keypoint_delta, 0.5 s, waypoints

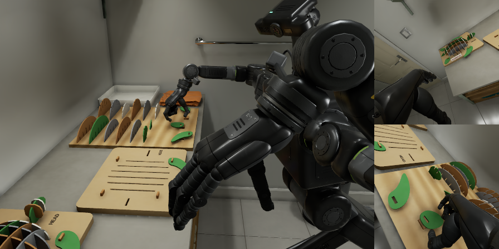R -47 508 1315, 16 99 -3, -92 14 -36, 38, tips 15 10 114, 15 83 115, 6 43 74, -10 40 66, -22 39 60. L 46 252 334, 0 100 0, 100 0 10, 96, tips 15 12 123, 21 -106 124, 4 -106 125, -13 -107 122, -28 -104 102. Base. Camera 1362, 0 38 93, 100 1 0

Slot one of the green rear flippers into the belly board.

R500533500t499501500i500501500m500500500r500500500l500500500 L500500500 B500500500
